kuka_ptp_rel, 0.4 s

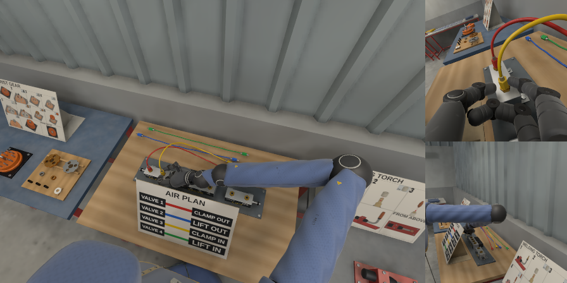R joints 91 24 -117 125 -8 -16 -165, 527 252 87, 3 84 -54, 92 -23 -31, 0, tips 0 -11 172, 15 32 178, -15 -25 119. Torso joints 708. Base. Camera 195 -134 1063, 52 19 -84, 33 -94 -1

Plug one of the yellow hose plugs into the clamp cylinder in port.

GRIP(4.3)
SET_thumb({thumb_x 0.0, thumb_y -14.4, thumb_z 2.9})
SET_index({index_x 0.0, index_y -4.3, index_z 0.3})
